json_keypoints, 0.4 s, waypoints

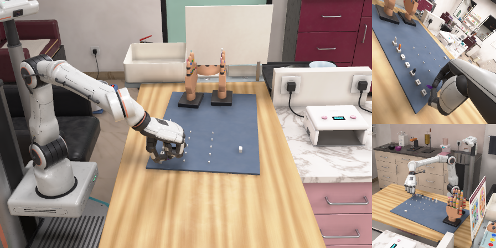R 564 -185 27, 3 2 -100, 90 44 4, 0, tips 24 55 154, 26 78 157, 9 63 93, -14 59 83, -31 58 75. Base. Camera 728 -1307 823, -8 86 -50, 100 8 -2
{"arm": {"points": [559.8, -187.8, 146.9, 554.6, -189.7, 26.7, 572.6, -181.0, 27.4], "thumb": [24.3, 54.6, 154.0], "index": [26.4, 77.8, 156.8], "middle": [9.2, 62.6, 93.0], "ring": [-14.3, 59.3, 82.6], "little": [-30.7, 58.4, 75.3]}, "base": [0.0, 0.0, 0.000]}

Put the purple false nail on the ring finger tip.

{"arm": {"points": [577.6, -184.0, 156.7, 572.2, -186.0, 36.4, 590.6, -177.1, 37.2], "thumb": [24.5, 57.3, 152.9], "index": [26.8, 75.6, 155.2], "middle": [9.2, 61.9, 93.3], "ring": [-14.4, 59.6, 82.3], "little": [-30.0, 58.2, 75.7]}, "base": [0.0, 0.4, 0.000]}
